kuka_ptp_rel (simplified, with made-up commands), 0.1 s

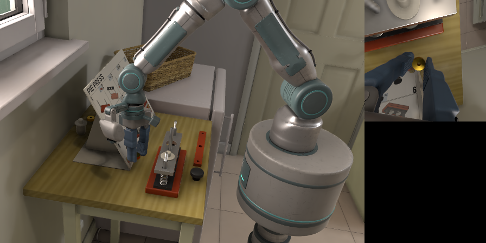R joints -15 37 105 12 41 35, 534 169 76, -8 12 -99, 50 86 7, 27. Torso joints 170. Base. Camera 348 1070 710, 5 -88 -47, -99 -11 11

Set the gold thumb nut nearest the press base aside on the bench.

PTP_REL {A1 -1.61, A2 1.74, A3 -1.86, A4 -0.38, A5 -0.93, A6 5.47}
GRIP(18.7)
